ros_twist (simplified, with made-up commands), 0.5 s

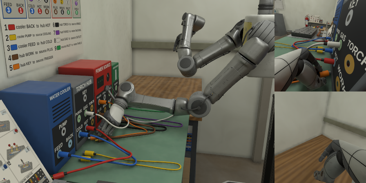R 504 -442 293, 37 21 -91, 43 -90 -3, 18, tips 15 27 134, 16 75 136, 7 47 80, -11 43 71. L 740 418 26, 59 25 -77, 41 -91 2, 10, tips 15 -32 134, 17 -68 135, 7 -47 80, -11 -43 72. Base. Camera 329 1410 507, 23 -94 -27, -97 -23 0

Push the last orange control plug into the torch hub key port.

right_twist: {linear: {x: 0.000, y: 0.000, z: 0.000}, angular: {x: 0.00, y: 0.00, z: 0.00}}
right_gripper: {position: 0.018}
right_thumb: {thumb_x: 0.000, thumb_y: 0.000, thumb_z: 0.000}
right_index: {index_x: 0.000, index_y: 0.000, index_z: 0.000}
right_middle: {middle_x: 0.000, middle_y: 0.000, middle_z: 0.000}
right_ring: {ring_x: 0.000, ring_y: 0.000, ring_z: 0.000}
left_twist: {linear: {x: 0.014, y: -0.008, z: -0.017}, angular: {x: 0.00, y: 0.00, z: 0.00}}
left_gripper: {position: 0.010}
left_thumb: {thumb_x: 0.000, thumb_y: 0.000, thumb_z: 0.000}
left_index: {index_x: 0.000, index_y: 0.000, index_z: 0.000}
left_middle: {middle_x: -0.002, middle_y: 0.000, middle_z: 0.000}
left_ring: {ring_x: 0.000, ring_y: 0.000, ring_z: 0.000}
cmd_vel: {linear: {x: 0.000, y: 0.000}, angular: {z: 0.000}}
